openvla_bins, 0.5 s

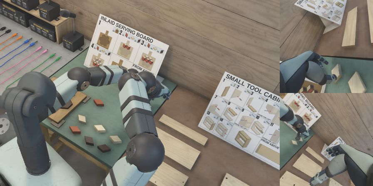R 53 31 1085, -11 67 73, 67 -49 55, 81, tips 13 -10 103, 18 89 104, 3 90 105, -11 90 102. L 42 33 1461, -10 68 73, -92 21 -32, 24, tips 12 -14 104, 12 -65 105, 5 -37 62, -9 -34 55. Base. Camera 1145, 10 -67 -73

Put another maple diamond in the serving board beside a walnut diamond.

128 128 128 128 128 128 255 128 128 128 128 128 128 128 128 128 128 128 128 124 144 148 128 127 127 77 128 128 128 128 128 128 128 128 128 128 128 128 128 128 128
